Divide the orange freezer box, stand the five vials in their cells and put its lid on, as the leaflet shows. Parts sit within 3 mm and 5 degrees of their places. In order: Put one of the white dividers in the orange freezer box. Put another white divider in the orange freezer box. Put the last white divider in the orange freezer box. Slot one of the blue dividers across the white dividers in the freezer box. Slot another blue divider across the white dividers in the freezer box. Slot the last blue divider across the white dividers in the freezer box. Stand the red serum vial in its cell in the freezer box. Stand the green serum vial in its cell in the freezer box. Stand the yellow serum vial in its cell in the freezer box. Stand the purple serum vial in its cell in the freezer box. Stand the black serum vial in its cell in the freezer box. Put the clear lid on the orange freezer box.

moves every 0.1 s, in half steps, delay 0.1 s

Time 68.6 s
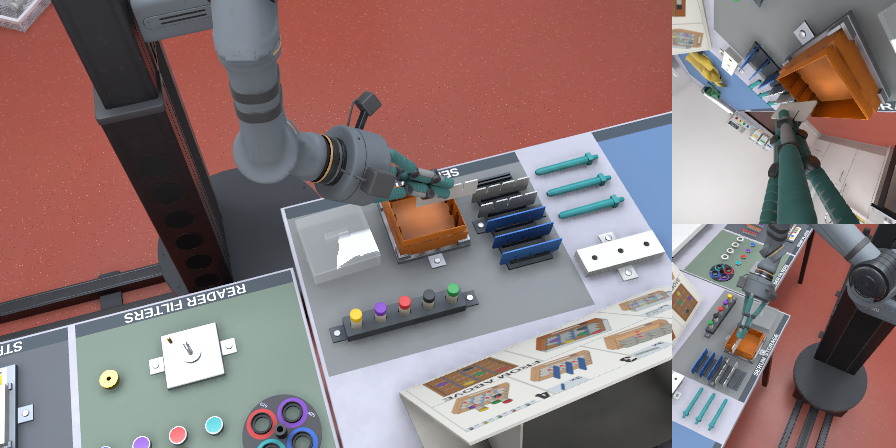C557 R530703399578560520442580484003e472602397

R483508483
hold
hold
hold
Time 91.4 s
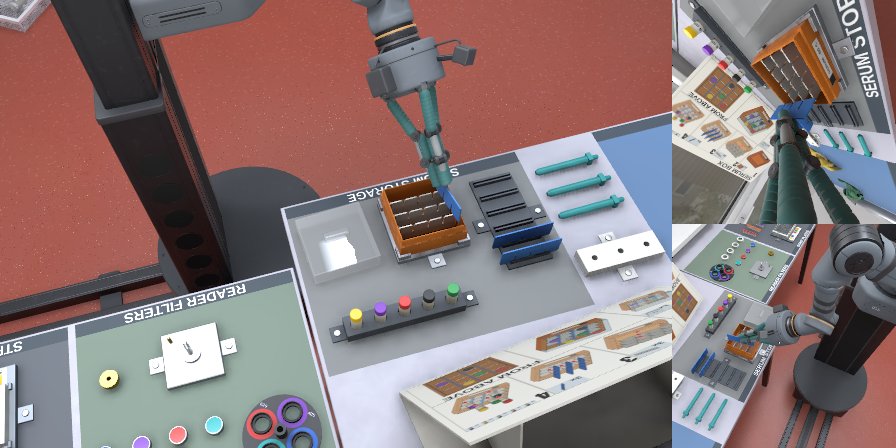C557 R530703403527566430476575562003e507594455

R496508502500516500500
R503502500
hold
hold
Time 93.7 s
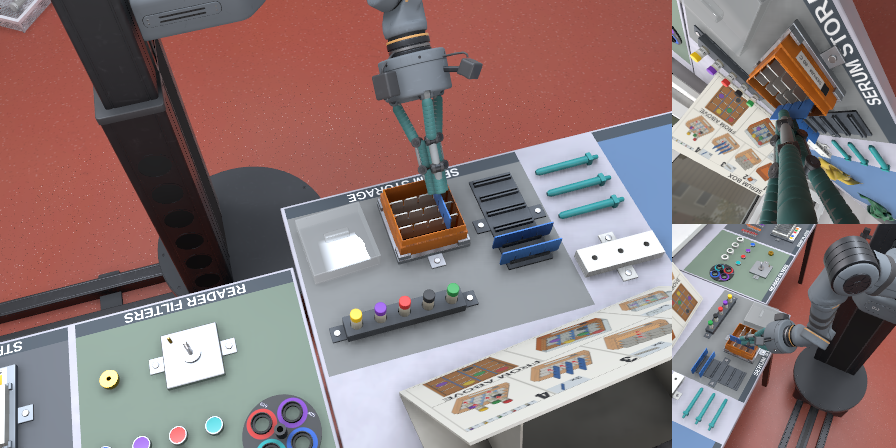C557 R530708403519566427482575563003e513600458

R499512501
R500512500
R500512500
R500512500
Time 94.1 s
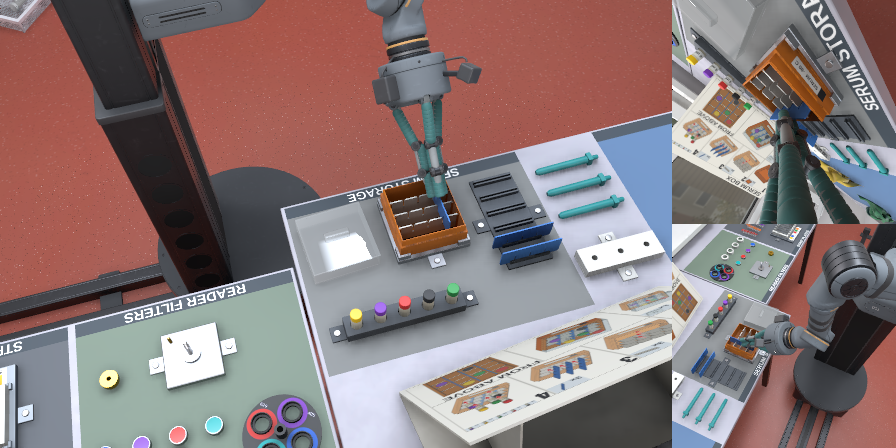C557 R530711403519566427482575563003e514603458

R500510500
R500510500
R500512500
R500510500500500500510
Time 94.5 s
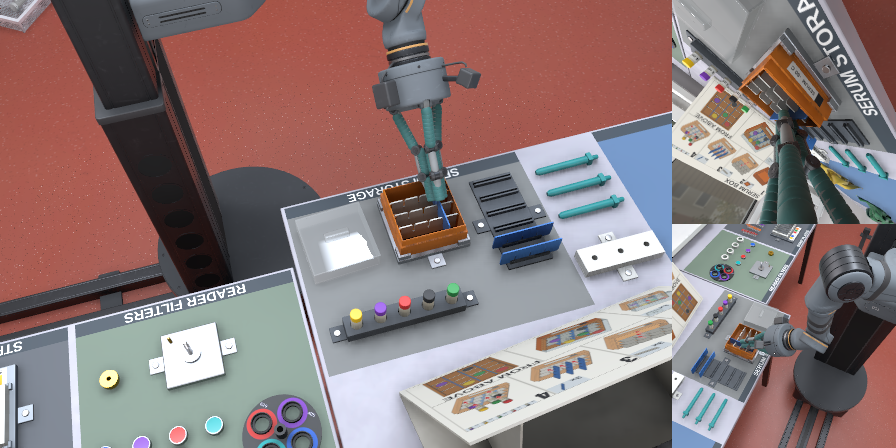C557 R530713403519566427482575563003e515605457

R500504500500500500507
R500502500
hold
hold
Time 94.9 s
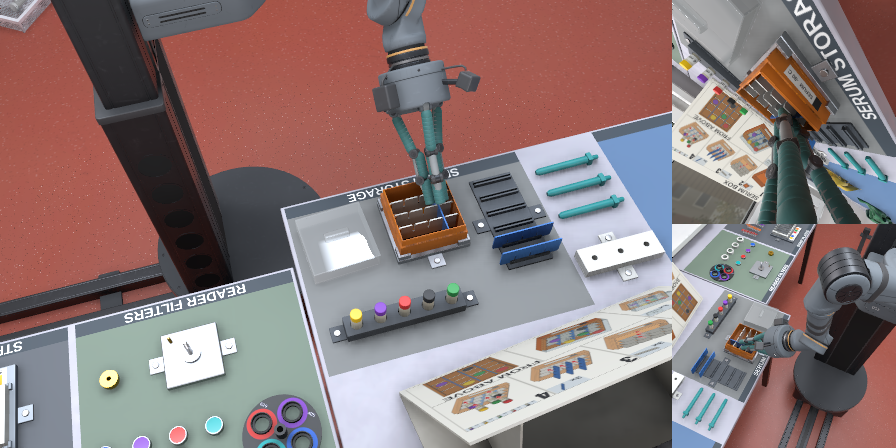C557 R530714403519566427482575563009e515607457

R500500500
hold
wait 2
R499476504
R499454507500494500505
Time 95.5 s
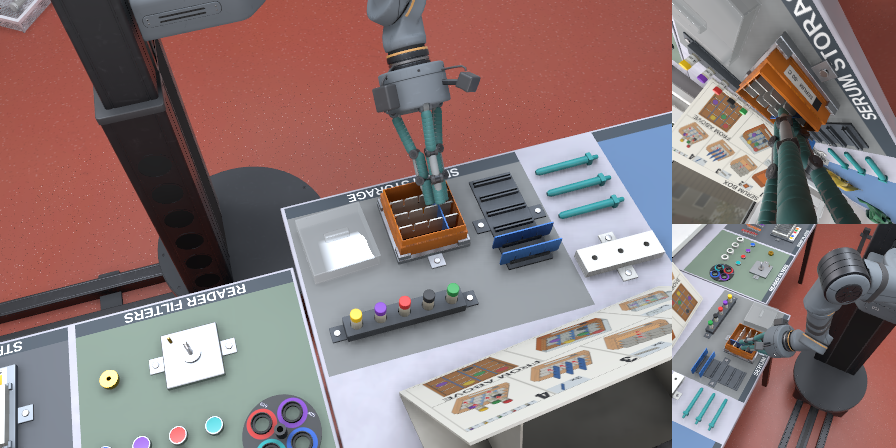C557 R530714403519566427482575563009e515607457

R506456500500474500500
R514472488500452500500
R521488478500442500500
R526496475501438499500
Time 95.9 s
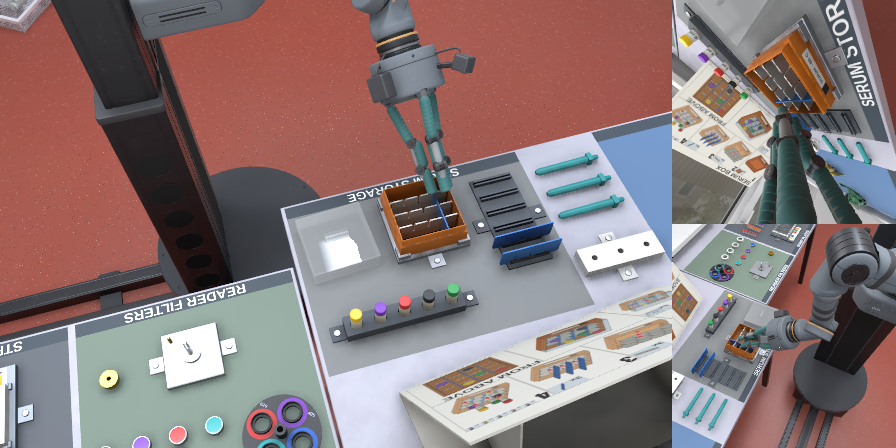C557 R531706403531566432471575559014e507599453

R529500475501438499500
R528502474501438499500
R526502473501438499500
R526502473501436499500
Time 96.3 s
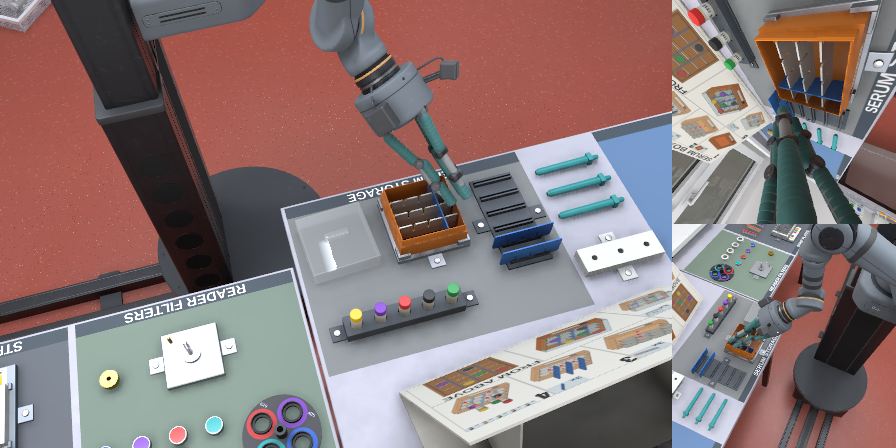C557 R536706398555566448451575544014e493598435

R526502473501436499500
R523504473501438499500
R525504471501438499500
R525504471501440499500
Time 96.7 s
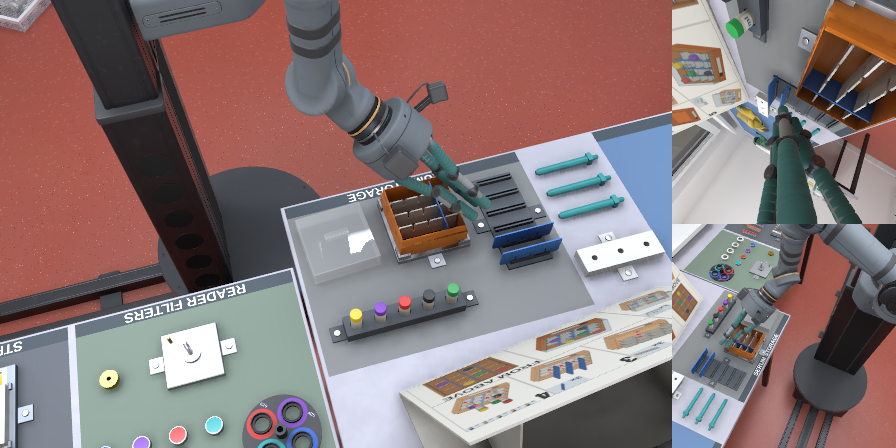C557 R543706392573566482436575515014e487599417

R522504474501444499500
R519502477500450500500
R512500484500468500500
R507500493500484500500
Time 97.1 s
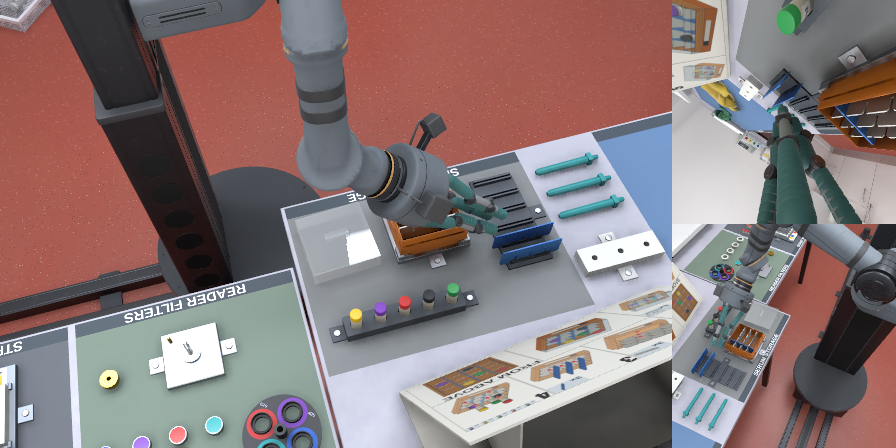C557 R548707386574566513435575488014e489604400

R503500500499494499500
hold
hold
R516510504
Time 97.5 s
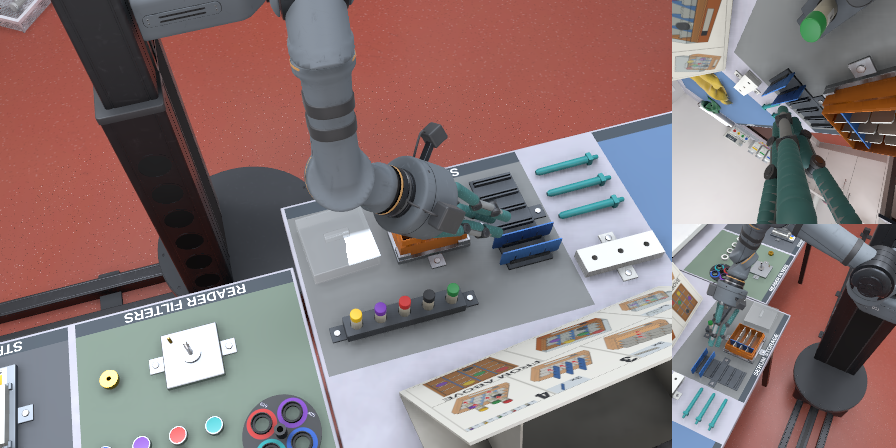C557 R549707386573566519436575483014e489605397

R533520509
R544526512
R540528510
R530526506
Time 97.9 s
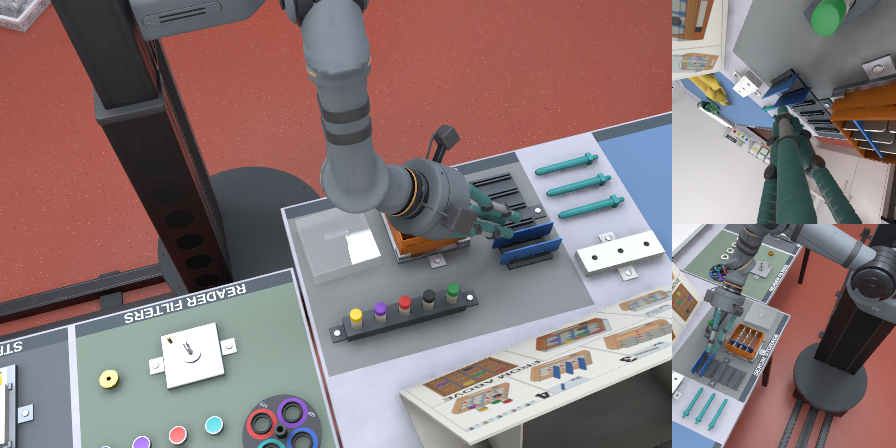C557 R554710387573566519436575483014e494609398

R517524505
R511522503
R507518501
R504510498
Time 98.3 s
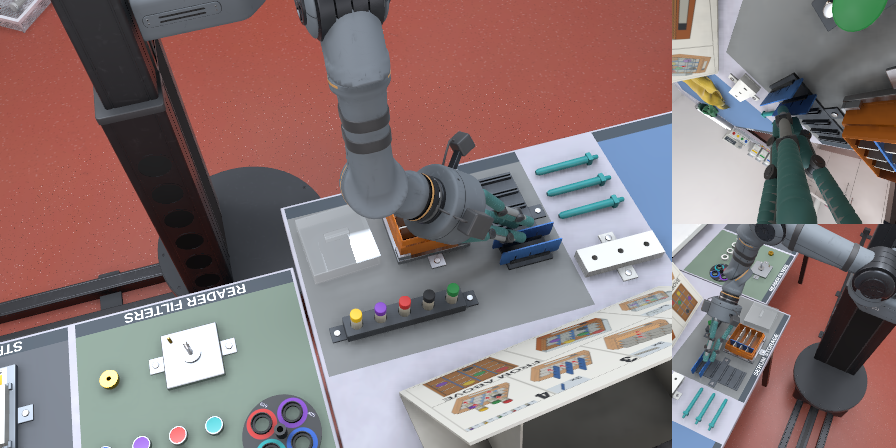C557 R559716389573566519436575483014e497614398

hold
hold
R499500501500500500486
hold
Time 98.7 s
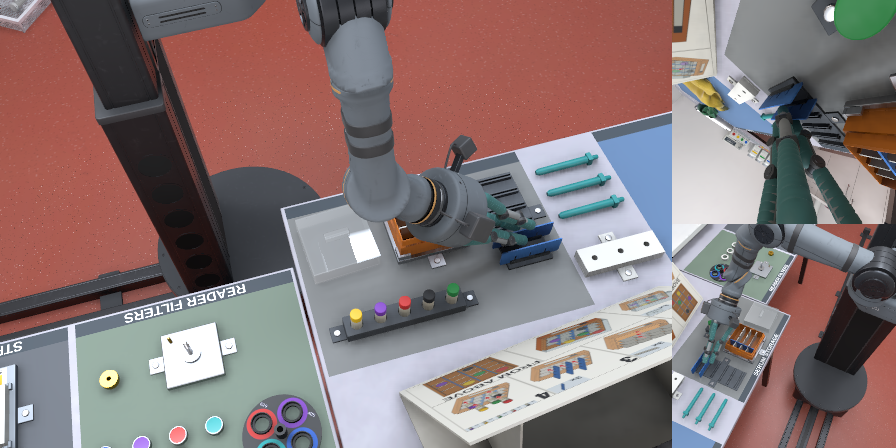C557 R560717388573566519436575483014e498615398

R500500500
hold
hold
hold
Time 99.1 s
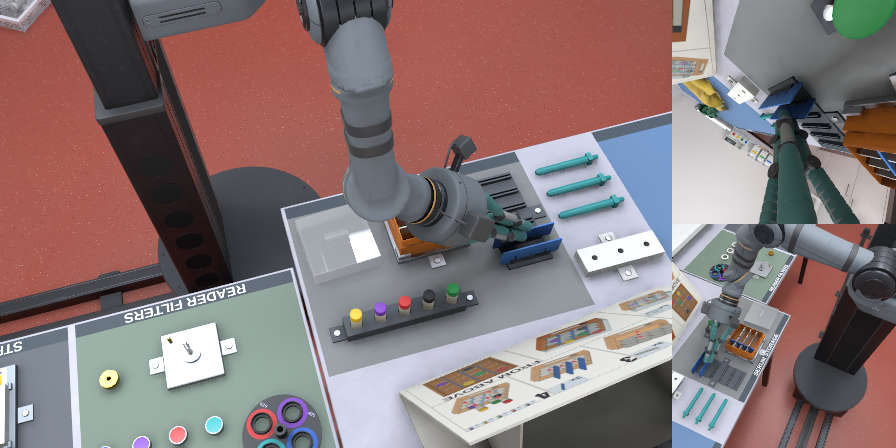C557 R560717388573566519436575483003e498615398

hold
hold
R500482500
R500462500
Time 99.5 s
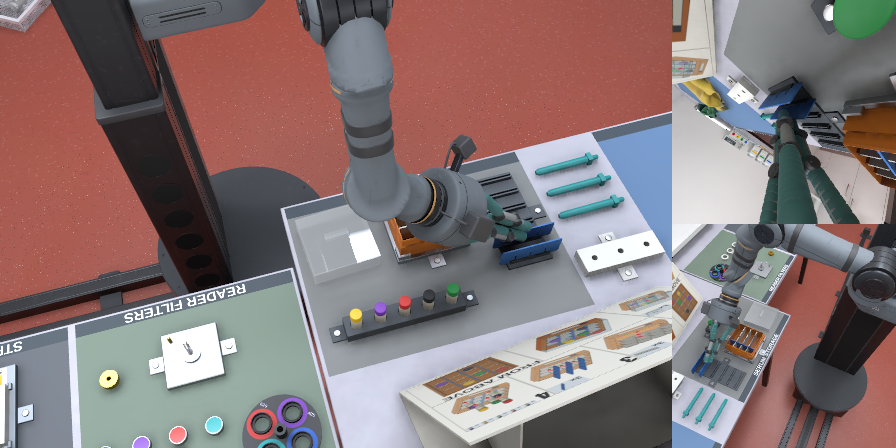C557 R560717388573566519436575483003e498615398

R500442500500504500500e496448521
R497434503501512499500e491438536
R485446510501530499500
R469468515501546499500
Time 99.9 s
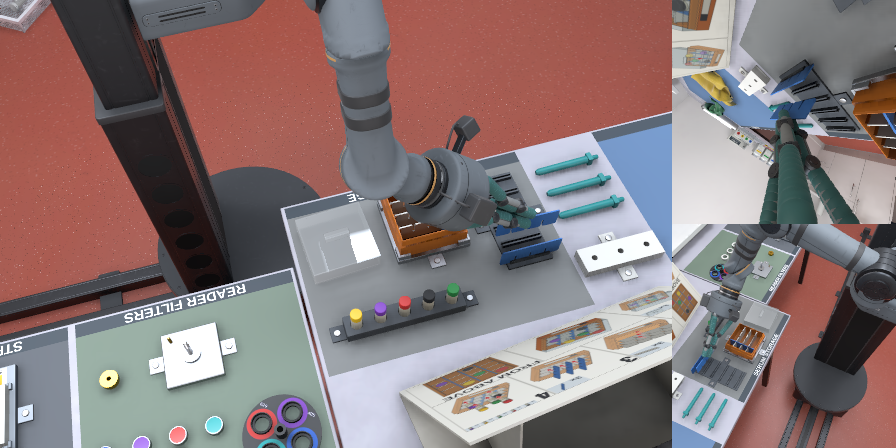C557 R559706388574566515436575486003e497605403

R458486518500552500500
R455498518499554501500
R452502518501554501500
R452502518501554501500
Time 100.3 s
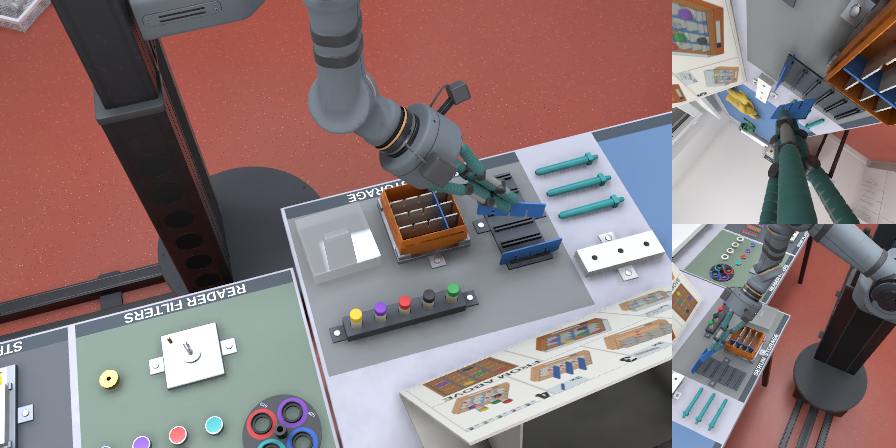C557 R551702392575565487436576510003e492597417

R454502517500554503500
R455504515499556501500
R455504515499556501500e519500576
R455502515499556501500
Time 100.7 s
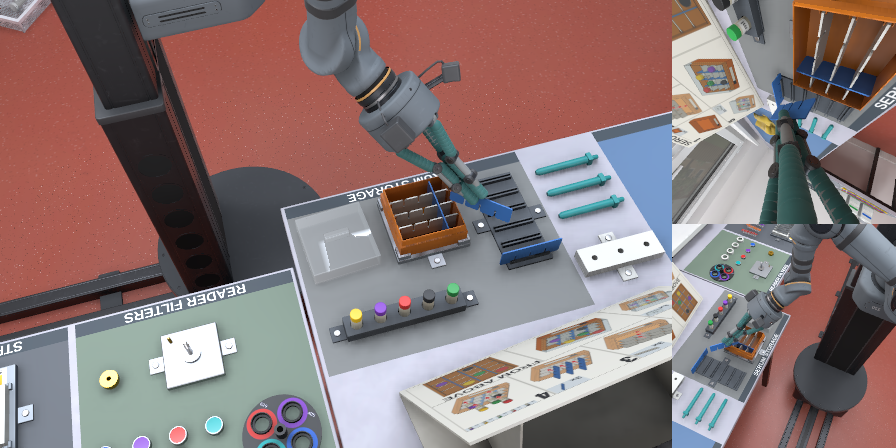C557 R541702396564565460444576535003e492595431

R456500514499556501500
R458502512499556501500
R459502514499556501500
R462504514500554500500
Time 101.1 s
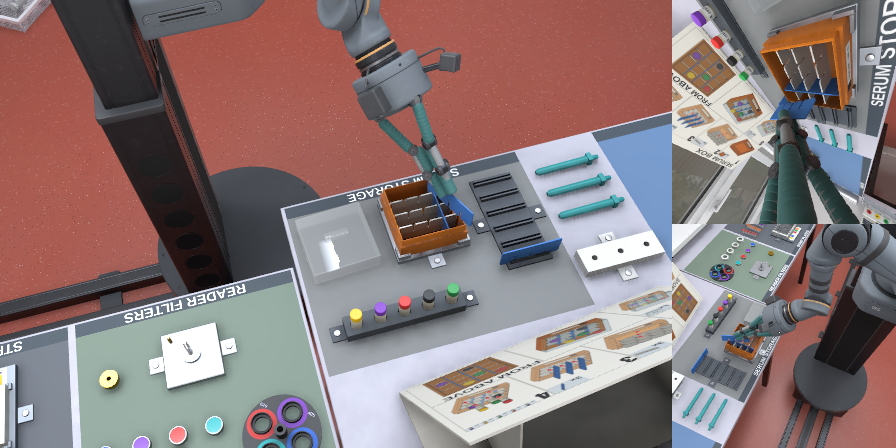C557 R531702399542566438462575554003e498595446

R472508512500544500500
R485512507500530500500
R497510503500516500500
R503504500
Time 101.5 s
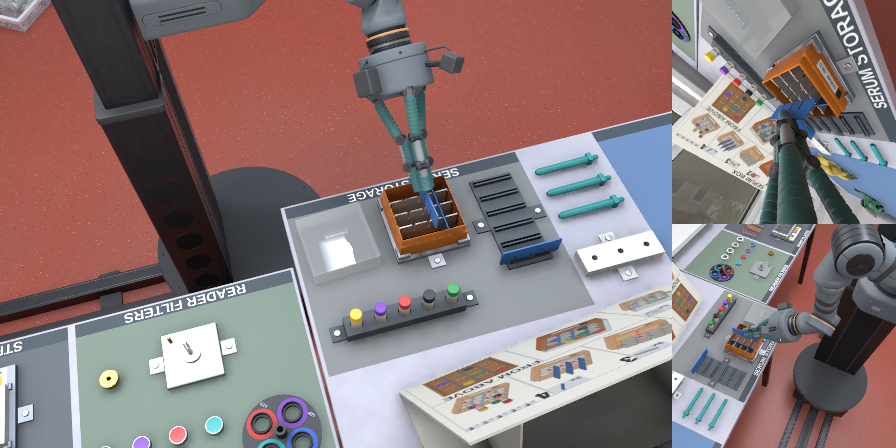C557 R524704401521566428481575563003e507596456

hold
R501500499500500500500
hold
hold
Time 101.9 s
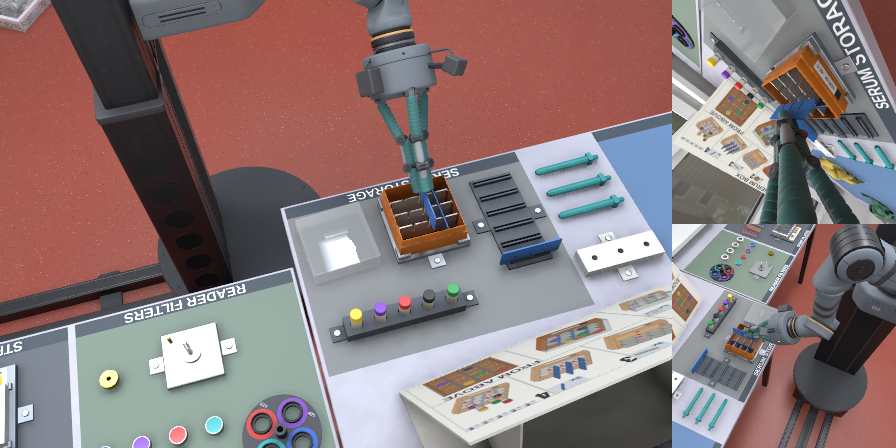C557 R524704401519566427482575563003e508597457

hold
R500502500
R500504500
R500508500
R500510500
